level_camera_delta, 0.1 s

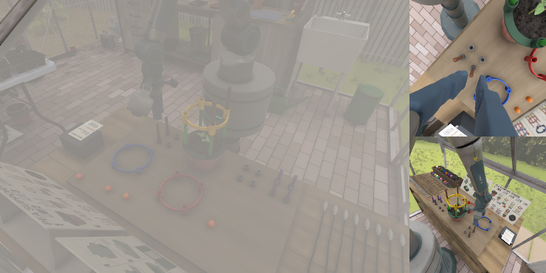R -159 546 734, 1 100 0, -1 0 -100, 22. Base. Camera 1533, 3 66 75, 100 -4 0

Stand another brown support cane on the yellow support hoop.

R488523506500499501500 B500500500
